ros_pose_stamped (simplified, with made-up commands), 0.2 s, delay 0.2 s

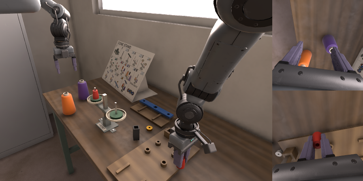R 364 -353 51, 0 0 -100, -100 -5 0, 20. L 243 359 184, -1 0 -100, 99 -13 0, 76. Base. Camera -9 -592 528, 54 70 -46, 80 -61 1
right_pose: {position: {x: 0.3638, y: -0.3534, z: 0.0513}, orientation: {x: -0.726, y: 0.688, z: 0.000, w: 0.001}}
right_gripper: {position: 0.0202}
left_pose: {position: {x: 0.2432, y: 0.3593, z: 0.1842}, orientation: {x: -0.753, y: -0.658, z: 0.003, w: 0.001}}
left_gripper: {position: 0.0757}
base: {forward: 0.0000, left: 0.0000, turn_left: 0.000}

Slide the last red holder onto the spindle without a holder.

right_pose: {position: {x: 0.3437, y: -0.2774, z: 0.1001}, orientation: {x: -0.749, y: 0.663, z: 0.000, w: 0.000}}
right_gripper: {position: 0.0000}
left_pose: {position: {x: 0.2431, y: 0.3599, z: 0.1843}, orientation: {x: -0.753, y: -0.658, z: 0.002, w: 0.001}}
